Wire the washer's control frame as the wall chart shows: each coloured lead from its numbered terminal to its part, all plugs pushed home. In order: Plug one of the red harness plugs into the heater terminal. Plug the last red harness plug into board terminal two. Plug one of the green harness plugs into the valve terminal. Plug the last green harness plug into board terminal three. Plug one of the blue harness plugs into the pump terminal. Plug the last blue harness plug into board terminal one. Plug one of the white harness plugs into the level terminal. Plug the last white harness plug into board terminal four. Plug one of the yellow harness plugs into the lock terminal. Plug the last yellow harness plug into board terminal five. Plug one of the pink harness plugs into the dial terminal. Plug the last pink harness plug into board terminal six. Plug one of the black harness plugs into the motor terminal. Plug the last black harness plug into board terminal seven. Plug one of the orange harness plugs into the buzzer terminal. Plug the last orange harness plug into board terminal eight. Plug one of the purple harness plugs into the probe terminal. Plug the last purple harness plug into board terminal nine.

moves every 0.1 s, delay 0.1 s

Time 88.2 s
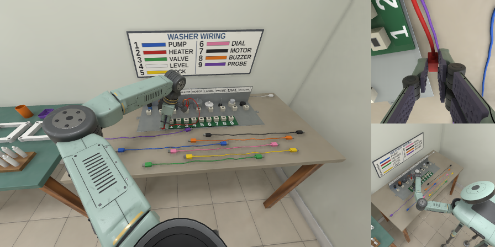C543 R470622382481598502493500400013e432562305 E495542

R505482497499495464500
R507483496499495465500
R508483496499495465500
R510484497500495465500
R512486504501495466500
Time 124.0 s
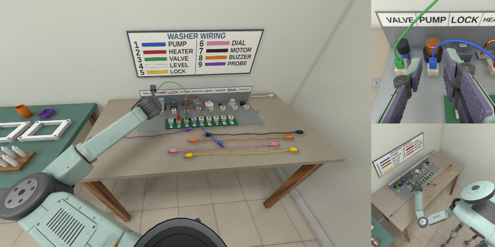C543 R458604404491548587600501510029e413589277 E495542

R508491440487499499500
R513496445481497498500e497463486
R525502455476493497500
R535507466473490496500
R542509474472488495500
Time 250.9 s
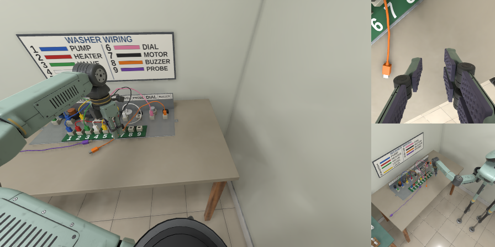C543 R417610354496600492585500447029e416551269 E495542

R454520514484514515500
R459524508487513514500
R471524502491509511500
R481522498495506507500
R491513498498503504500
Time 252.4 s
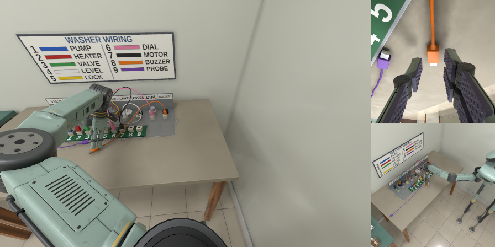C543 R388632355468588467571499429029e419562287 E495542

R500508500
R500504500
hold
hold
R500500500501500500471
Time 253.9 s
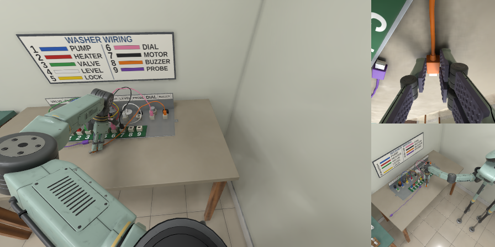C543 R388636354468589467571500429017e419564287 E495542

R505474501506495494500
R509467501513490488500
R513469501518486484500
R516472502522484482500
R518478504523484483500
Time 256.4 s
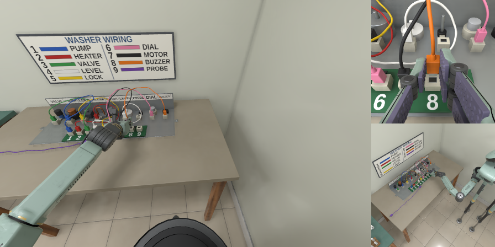C543 R421620381491547588599500511017e408596239 E495542

R500510498
R500509502
R500508504
R500507504
R500507502
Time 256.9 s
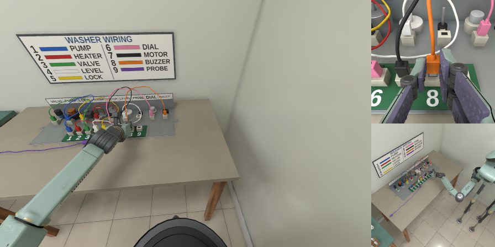C543 R421625381491548587599500511017e409599239 E495542

R500509500
R500511500499500500500e500501499
R500513500
R500513500497500500500
R500515500
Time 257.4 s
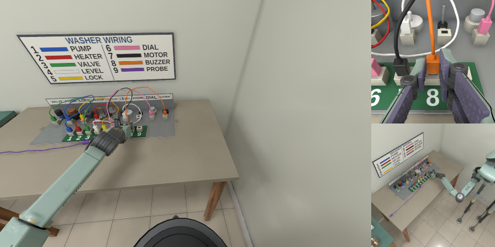C543 R421627381490546588599500511017e409601239 E495542

R500518500495499499500
R500519500
R500519501
R500515501495500499500
hold
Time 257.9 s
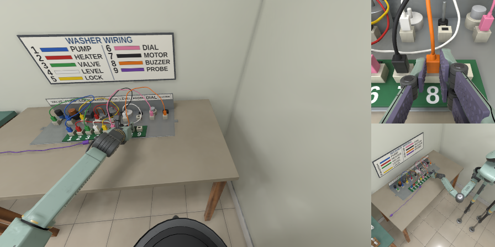C543 R421628381490547588599501511017e409602239 E495542

hold
R500508501497500499500
R500503501499500499512
R500502501
hold
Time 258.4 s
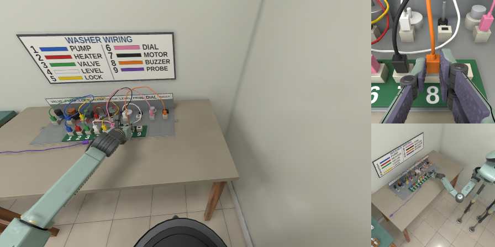C543 R421628381490547588599500511019e409602238 E495542

hold
hold
hold
R500498498
R501491488
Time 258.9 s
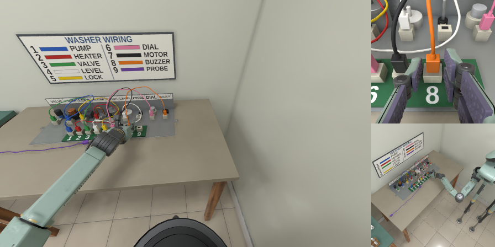C543 R421628381491548587599500511029e409601239 E495542

R502482477498500500500
R502468469495500500500e497458475
R502457466491499500500
R501457468485496498500
R501462471480492497500
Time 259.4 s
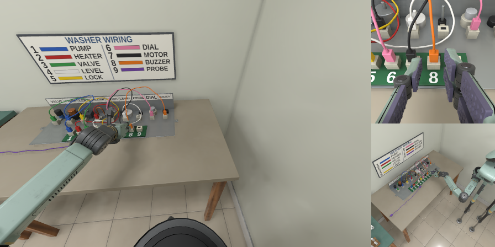C543 R422613367490556582599500512029e409586229 E495542

R500475478478484496500
R498487486479477494503e508444530
R497494491480474493500e509453537
R496495492481473492500e506473541
R497497493482472490500e503489542
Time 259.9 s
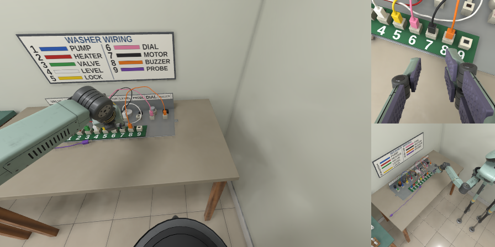C543 R422604358474583550589500546032e412555238 E495542

R497499493484472488500e504493538
R497499494485472487500e505494534
R498499494487473487500e501507531
R498500495489472485500e499514527
R498502495490472484500e501508520
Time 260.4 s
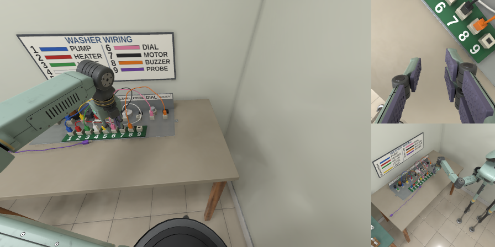C543 R420603354481597513554499584032e413553257 E495542

R498501495492473483500e503499513
R499500496494473483500e501501506
R498501496496472482500e498507500
R499502496498472481500e495512495
R499501497500473482500e493515488
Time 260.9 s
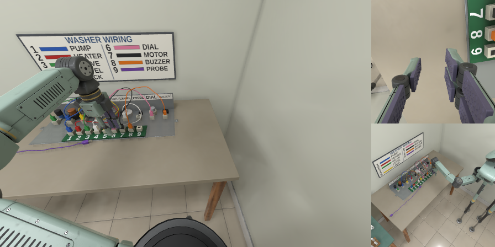C543 R419603352512599500504500600032e413556263 E495542

R500501498502473482500
R500503499504475483500
R500504499504478485500
R501505500504482489500
R502505501503487492500
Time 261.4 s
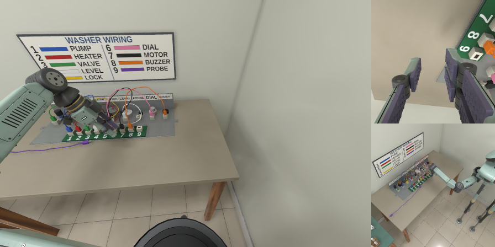C543 R420605351538591517460500591032e409565254 E495542

R502503501502493496500
R501501500
hold
hold
B500501500
B499505500
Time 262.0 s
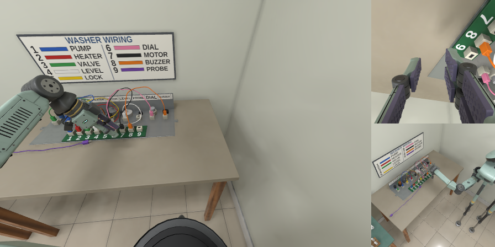C543 R420606351541588523451500587032e408568249 E495542

B497512500
B495518500
B494523500
B493528500
B492533499
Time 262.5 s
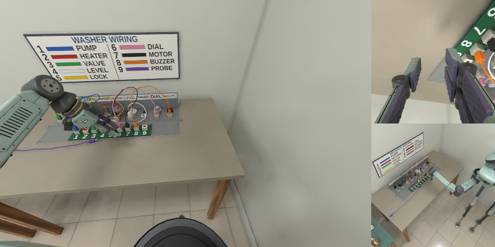C543 R420606351541588523451500587032e410568250 E495542

B490536499
B489539500
B489541500
B490541500
B490542499
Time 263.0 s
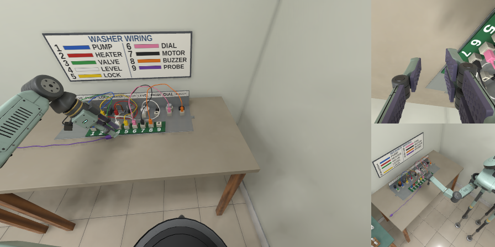C543 R420606351541588523451500587032e411568250 E495542

B489541499
B489540500
B490537500
B492534500
B493529500
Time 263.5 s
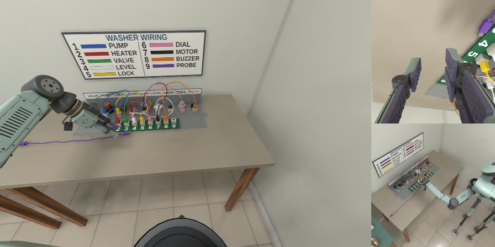C543 R420606351541588523452500587032e410568250 E495542

B494524500
B495519499
B496514499
B498507500
hold
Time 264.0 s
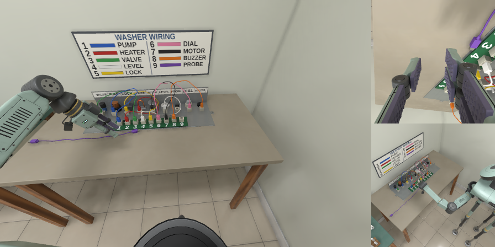C543 R420606351541588523452500587032e409568249 E495542

hold
hold
hold
hold
R496503513
R492508529
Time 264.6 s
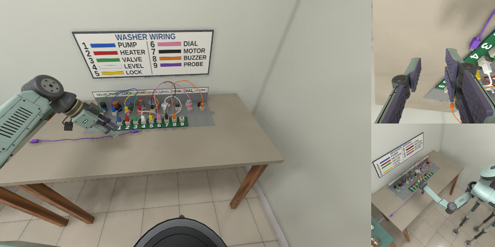C543 R420606351541588523452500587032e408568249 E495542

R490515544
R489521551
R493526549
R498529542
R503527528
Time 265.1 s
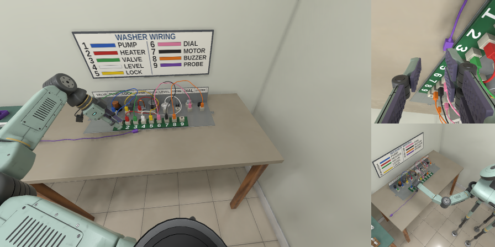C543 R415614372542588522452501588032e412572272 E495542

R505522516
R504514507
hold
hold
hold
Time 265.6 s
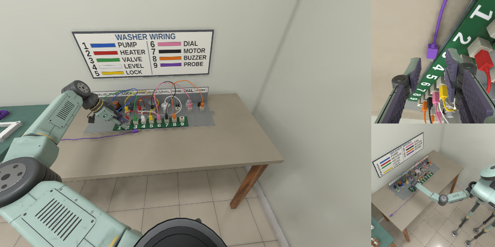C543 R416624381541588523452500588032e414576280 E495542

hold
hold
R501500500
hold
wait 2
R505504501504500502497
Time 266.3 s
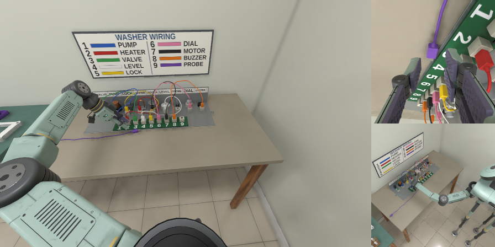C543 R416624381541588523451500587032e414576279 E495542

R511510502509501504500
R514515502511501504500
R513518503510501503500
R509519503506501502500
R504518502
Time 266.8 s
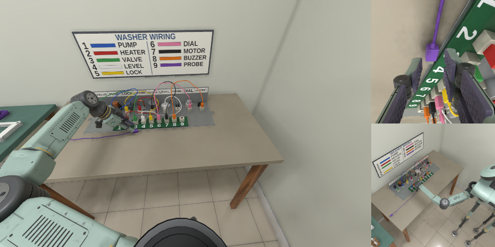C543 R422631382536586535453484587029e411580271 E495542

R501514501
R501510500
hold
R500501500
R500500500500500500471
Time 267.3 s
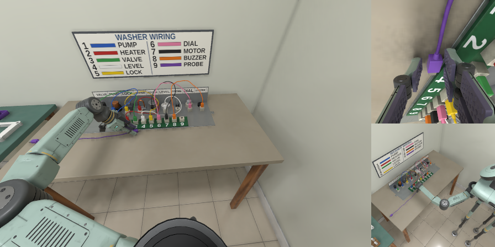C543 R423636383536586536454483587029e411583271 E495542

hold
R500500500
hold
hold
hold
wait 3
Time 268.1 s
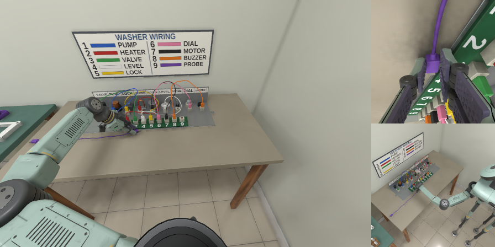C543 R423636383536586536454483587018e411583271 E495542

hold
hold
hold
R502486499499503502500
R505471497498507506500
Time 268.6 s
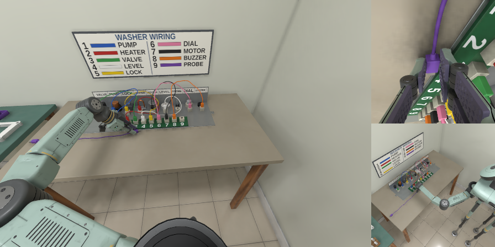C543 R423636383536586536454483587017e411583271 E495542

R512462495496515512500
R518463492495522517500
R524469490495526521500
R527478489497527522500
R530487488499526522500e508475505
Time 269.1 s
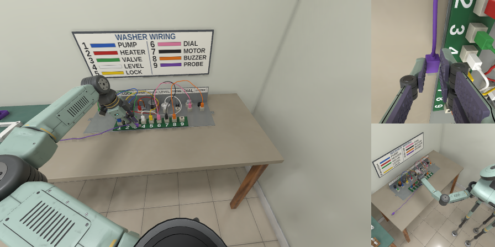C543 R430619379522595520486482597017e414567277 E495542

R533493487501526522500
R535496486504527522500
R536498486506527522500
R536500487508526520500e502490496
R537501489510525519500e499502499
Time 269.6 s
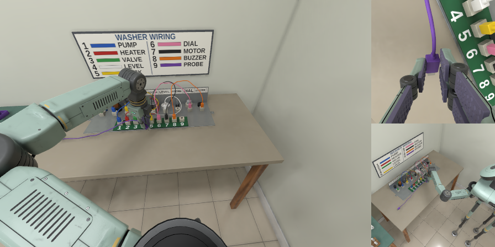C543 R448615373489597521542485590017e418554277 E495542

R538500492512526518500e499503500
R538498496513526517500e498508503
R538495501516526515500e499508503
R536492508518526513500e500505502
R534488519519525512500
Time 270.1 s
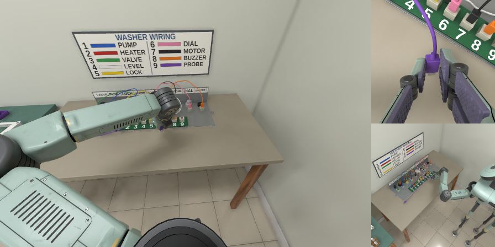C543 R468614370475582551582490556017e417555278 E495542

R532486529519524510500
R528485542519523507500
R521486553517521505500
R511490561513516503500e505517519
R503495565510511501500e509516524
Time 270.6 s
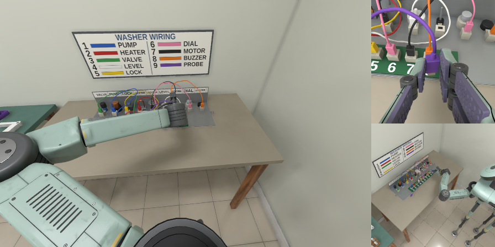C543 R484607388492556582599494514017e418561283 E495542

R497501568507507500500e512518528
R494509565505505500500e515519530
R494521554504503500500e514523527
R494530542503502500500
R495532526
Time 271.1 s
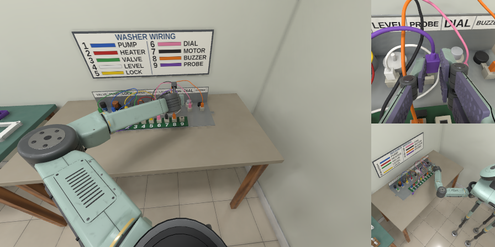C543 R483610422503546589600496499017e425569298 E495542

R496528514
R497516505
R499505501
hold
hold
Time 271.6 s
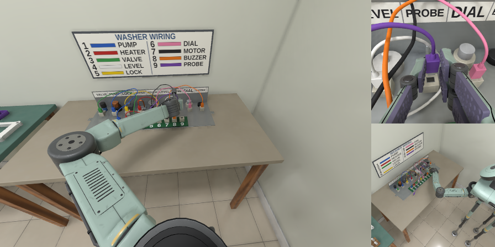C543 R482621429503545589600496498017e427579302 E495542

hold
R498504499498500499500
R497508497497501499500
R498509499497501499500
R500509502e502499502
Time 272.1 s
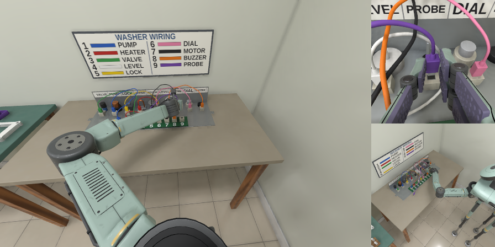C543 R481622428504547588600495498017e426579302 E495542

R501509504
R501508504
R500506502
R499506500
hold
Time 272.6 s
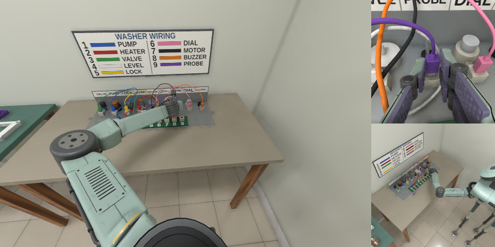C543 R482625430505548588600494498017e427579303 E495542

hold
hold
R499506500
R499509499
R499512499498499500500
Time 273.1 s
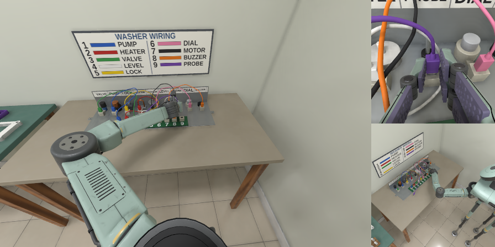C543 R481626430505547588600494497017e427580303 E495542

R500513500
R500514500497500500500
R500515500
R500516500
hold
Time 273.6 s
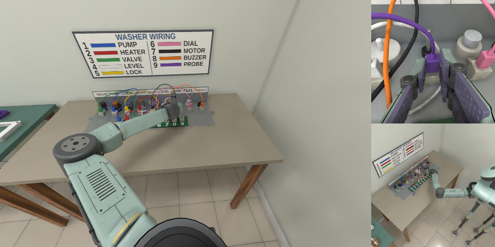C543 R481628430504547588600495498017e427582304 E495542

hold
R500509501497500499500
R500503501499499499512
R500502501
hold
R500498500
